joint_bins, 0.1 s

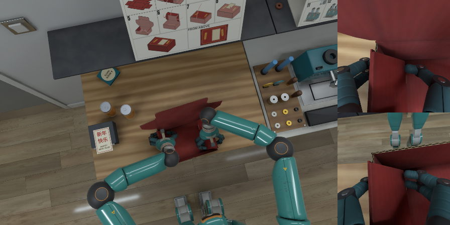R joints 104 36 -91 70 118 -94 -39, 454 -88 23, -53 -6 -85, -3 100 -5, 42, tips 0 -30 130, 12 28 131, -12 29 131. L joints 102 54 -95 111 -131 71 4, 560 134 21, 53 7 -84, 4 -100 -6, 42, tips 0 30 130, 12 -30 131, -12 -29 131. Torso joints 425. Base. Camera 449 119 1193, 18 -3 -98, -20 -98 0

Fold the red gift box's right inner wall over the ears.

128 129 128 129 128 128 128 76 128 128 128 128 128 128 128 128 128 127 129 128 128 127 127 128 49 128 122 125 128 133 126 128 133 126 128 128 128 128
